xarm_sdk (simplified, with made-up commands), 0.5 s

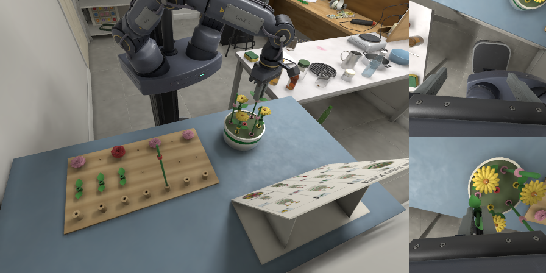R 526 63 186, 0 0 -100, 9 -100 0, 14. L 296 193 350, 0 0 -100, 0 -100 0, 110. Camera 863 -456 632, -49 41 -76, 59 81 6
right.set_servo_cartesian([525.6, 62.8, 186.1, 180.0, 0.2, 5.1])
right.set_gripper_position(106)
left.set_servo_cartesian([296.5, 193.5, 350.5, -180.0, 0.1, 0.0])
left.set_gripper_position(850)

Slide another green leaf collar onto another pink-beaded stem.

right.set_servo_cartesian([525.4, 62.8, 190.4, 180.0, 0.3, 5.3])
right.set_gripper_position(245)
left.set_servo_cartesian([296.4, 193.7, 350.4, -180.0, 0.1, 0.0])
